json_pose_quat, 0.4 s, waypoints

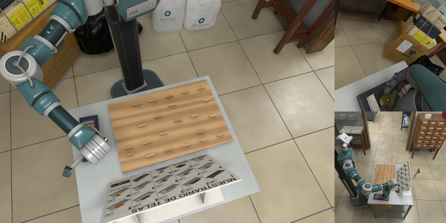R 438 -430 79, -1 -2 -100, -96 -27 1, 19, tips 15 29 124, 24 62 125, 5 62 125, -10 40 63, -21 39 57. Base. Camera 799 -317 946, -35 25 -90, 53 85 3
{"arm": {"position": [0.438, -0.430, 0.079], "rotation": [0.008, 0.798, -0.602, 0.003], "gripper": 0.019, "thumb": [0.015, 0.029, 0.124], "index": [0.024, 0.062, 0.125], "middle": [0.005, 0.062, 0.125], "ring": [-0.010, 0.040, 0.063], "little": [-0.021, 0.039, 0.057]}, "base": [0.000, 0.000, 0.000]}

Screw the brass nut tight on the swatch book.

{"arm": {"rotation": [0.008, 0.607, -0.795, 0.003], "gripper": 0.003, "thumb": [0.019, 0.061, 0.110], "index": [0.021, 0.046, 0.119], "middle": [0.005, 0.047, 0.117], "ring": [-0.010, 0.040, 0.060], "little": [-0.020, 0.040, 0.055]}}
